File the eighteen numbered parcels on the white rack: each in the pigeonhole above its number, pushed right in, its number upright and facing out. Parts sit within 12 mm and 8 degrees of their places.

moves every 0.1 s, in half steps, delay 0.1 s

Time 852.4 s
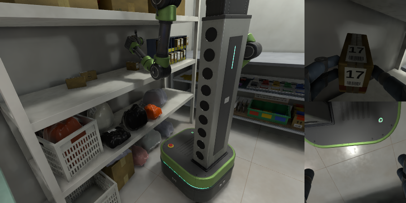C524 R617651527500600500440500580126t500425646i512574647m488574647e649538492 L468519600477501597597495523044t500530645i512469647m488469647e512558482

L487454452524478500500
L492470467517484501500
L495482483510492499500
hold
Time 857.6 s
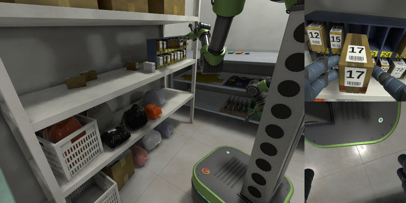C524 R668651461500600500441500581126t500425646i512574647m488574647e700538426 L558524576428535561564500576044t500531645i512470647m488470646e577546452

hold
hold
hold
hold
hold
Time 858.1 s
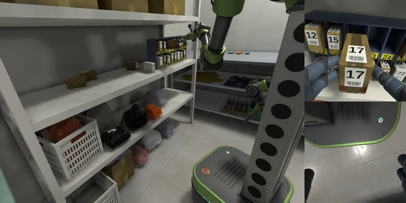C524 R668651460500600500441500581126t500425646i512574647m488574647e700538426 L558524578426534558562500578044t500531645i512470647m488470646e578544455

hold
L498498494
hold
hold
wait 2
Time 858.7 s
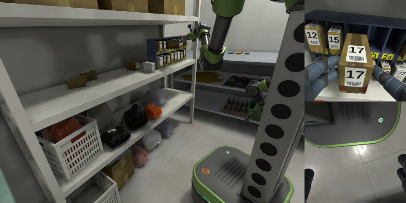C524 R668651460500600500441500581126t500425646i512574647m488574647e700538426 L557524578427534559562500578044t500531645i512470647m488470646e578544455

L488496505
L478496514
L467494524
L463496528501500499500
L460496527
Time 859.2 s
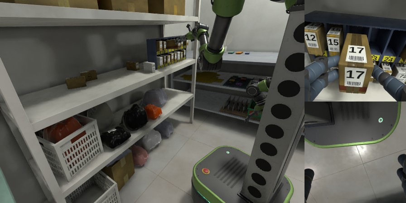C524 R668651460500600500441500581126t500425646i512574647m488574647e700538426 L554524580426534558562500578044t500531645i512470647m488470646e577543457

L460498527
L460502527
L459504529
L457508530
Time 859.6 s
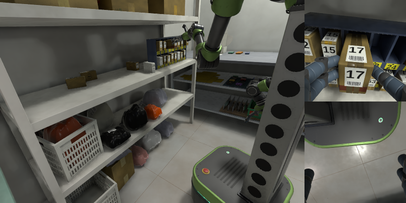C524 R668651460500600500441500581126t500425646i512574647m488574647e700538426 L548524585427534558562499578044t500531645i512470647m488470646e574541460

L457510530
L462508526
L468508521
L479504513
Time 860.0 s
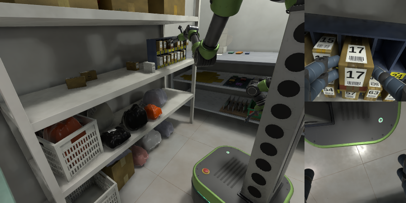C524 R668651460500600500441500581126t500425646i512574647m488574647e700538426 L542525590427534559562499578044t500531645i512470647m488470646e571538464

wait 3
Lt500490498i500508498m500508499
Lt500497500i500503500m500503500
Lt500501500i500499500m500499500
Lt500502500i500498500m500498500
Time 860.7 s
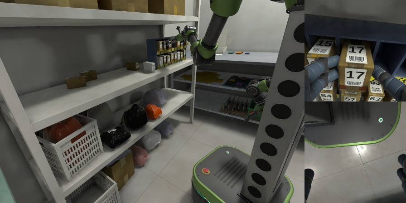C524 R668651460500600500441500581126t500425646i512574647m488574647e700538426 L539526592426534559562499578044t500531645i512470646m488470647e570537465

Lt500503500i500497500m500497500
Lt500503500i500497500m500497500
Li500497500
hold
